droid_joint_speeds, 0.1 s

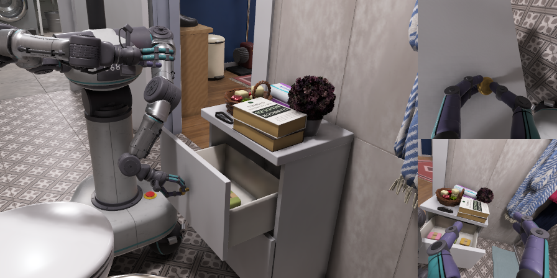R joints 115 33 70 84 6 -38 -19, 406 18 523, 11 97 -20, 88 0 48, 66, tips 0 -39 96, 8 39 97, -8 39 97. L joints 68 -17 35 56 69 89 -22, 335 90 106, 37 74 -56, -25 -50 -83, 9, tips 0 8 94, 8 -11 96, -8 -14 96. Torso joints 28. Camera 1201 -355 750, -76 48 -44, 52 85 1

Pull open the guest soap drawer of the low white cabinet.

[0.02, 0.00, 0.00, 0.00, 0.00, -0.01, 0.02, 0.20, 0.000, 0.000, 0.000, 0.000, 0.000, 0.000, 0.000, 0.000, 0.000, -0.06, -0.04, 0.11, -0.10, -0.08, 0.08, -0.07, 1.00, 0.000, 0.069, 0.050, 0.000, -0.081, 0.050, 0.000, -0.101, 0.060, -0.007]
